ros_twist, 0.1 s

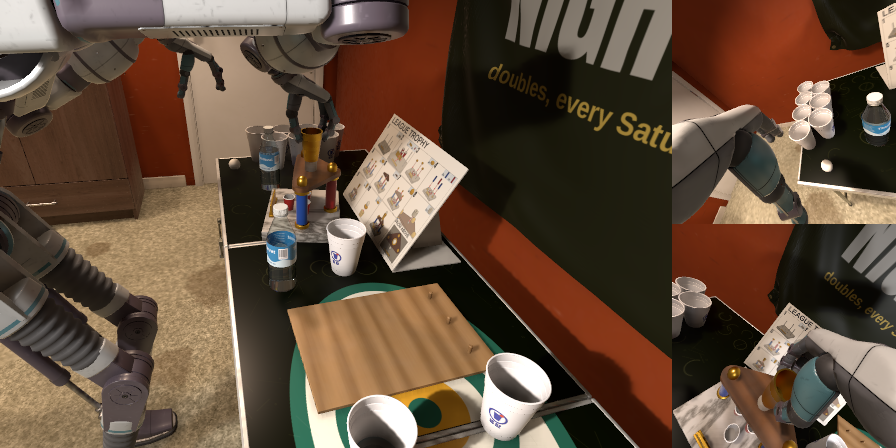R 581 185 257, 2 1 -100, 99 14 2, 46, tips 16 25 153, 35 90 154, 9 93 155. L 315 581 284, 2 2 -100, -87 -50 -3, 119, tips 21 14 152, 30 -130 154, 6 -130 154. Base. Camera 333 -846 624, 26 81 -52, 96 -28 5

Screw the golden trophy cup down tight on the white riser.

right_twist: {linear: {x: 0.003, y: 0.001, z: 0.000}, angular: {x: 0.00, y: 0.00, z: 0.00}}
right_gripper: {position: 0.032}
right_thumb: {thumb_x: -0.053, thumb_y: -0.065, thumb_z: 0.010}
right_index: {index_x: 0.006, index_y: 0.031, index_z: 0.005}
right_middle: {middle_x: 0.004, middle_y: 0.046, middle_z: 0.019}
left_twist: {linear: {x: 0.000, y: 0.000, z: 0.000}, angular: {x: 0.00, y: 0.00, z: 0.00}}
left_gripper: {position: 0.119}
left_thumb: {thumb_x: 0.000, thumb_y: 0.000, thumb_z: 0.000}
left_index: {index_x: 0.000, index_y: 0.000, index_z: 0.000}
left_middle: {middle_x: 0.000, middle_y: 0.000, middle_z: 0.000}
cmd_vel: {linear: {x: 0.000, y: 0.000}, angular: {z: 0.00}}
